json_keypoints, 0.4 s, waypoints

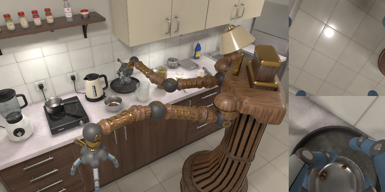R 980 -308 142, 59 -33 -74, -73 -61 -31, 73, tips 0 -14 179, 44 0 186, 5 79 186, -79 -7 185. L 715 765 226, 13 -4 -99, 50 -86 10, 195, tips 0 110 179, 110 0 179, 0 -110 179, -110 0 179. Camera 267 1360 1174, 23 -78 -58, -96 -27 -2
{"right": {"points": [908.7, -268.8, 230.0, 1013.7, -279.7, 156.2, 945.9, -336.8, 127.2], "thumb": [0.0, -14.3, 179.0], "index": [44.4, 0.0, 185.8], "middle": [5.0, 78.5, 185.9], "ring": [-78.7, -6.8, 185.1]}, "left": {"points": [698.9, 769.7, 344.6, 768.2, 672.1, 236.5, 661.3, 857.9, 214.9], "thumb": [0.0, 109.8, 178.8], "index": [109.7, 0.0, 178.9], "middle": [0.0, -109.7, 178.8], "ring": [-109.8, 0.0, 178.8]}}

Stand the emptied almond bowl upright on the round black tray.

{"right": {"points": [897.3, -313.6, 184.1, 1010.3, -330.8, 130.4, 956.3, -369.1, 87.2], "index": [44.0, 0.0, 185.8], "middle": [-3.7, 65.4, 186.3], "ring": [-65.6, 2.9, 185.5]}, "left": {"points": [698.7, 769.3, 344.0, 768.1, 671.7, 236.0, 661.2, 857.5, 214.3]}}
